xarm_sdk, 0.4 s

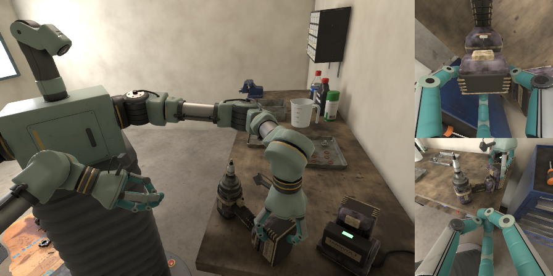R 349 150 214, 27 76 -59, 65 -60 -47, 3, tips 0 -3 144, 11 -11 144, 7 6 139. L 543 398 114, 1 0 -100, -53 85 0, 62, tips 0 51 146, 42 -26 146, -15 -9 143. Camera 803 83 596, -79 40 -45, 50 86 -11
right.set_servo_cartesian([348.5, 150.4, 213.6, -141.2, -41.1, 19.4])
right.set_gripper_position(16)
right.move_thumb(0.0, -2.9, 144.3)
right.move_index(11.1, -11.3, 144.4)
right.move_middle(7.2, 6.0, 138.5)
left.set_servo_cartesian([542.6, 398.1, 114.4, -179.8, 0.7, -147.8])
left.set_gripper_position(372)
left.move_thumb(0.0, 50.7, 146.1)
left.move_index(41.8, -26.1, 146.3)
left.move_middle(-14.6, -9.3, 143.3)

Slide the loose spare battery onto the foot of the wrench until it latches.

right.set_servo_cartesian([348.7, 149.9, 213.5, -141.2, -41.1, 19.4])
right.set_gripper_position(0)
right.move_thumb(0.0, -5.7, 145.5)
right.move_index(1.5, -5.2, 143.3)
right.move_middle(-3.4, 6.9, 144.3)
left.set_servo_cartesian([536.6, 397.9, 112.6, -179.8, 1.8, -148.3])
left.set_gripper_position(280)
left.move_thumb(0.0, 20.4, 139.7)
left.move_index(6.7, -3.6, 134.0)
left.move_middle(12.4, 6.8, 124.2)
